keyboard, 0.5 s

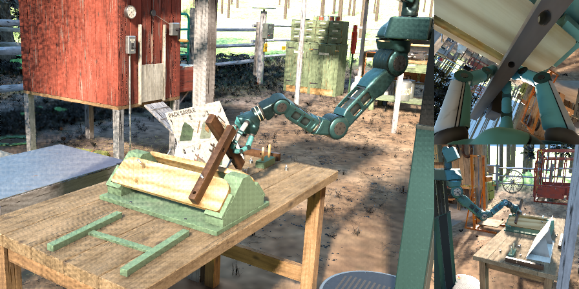R 71 451 1743, -47 65 -59, 80 4 -59, 20, tips 0 -28 153, 12 7 149, -12 7 149. Base. Camera 641, 1 25 97, 100 -4 0

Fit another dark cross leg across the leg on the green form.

> d1 f5 s5 x15 middle -1 0 0
